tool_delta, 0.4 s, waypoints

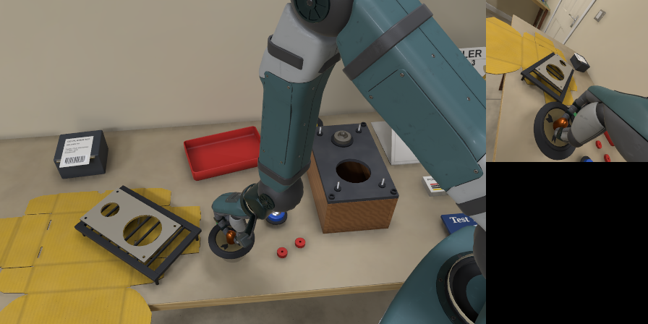R -48 733 546, 0 100 0, -74 0 67, 8, tips 16 30 124, 16 61 125, 7 45 63. Base. Camera 839, -2 69 72, 100 3 0

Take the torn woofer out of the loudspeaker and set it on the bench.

R500499545500500500492t502517495i502485495m500500501 B500500500
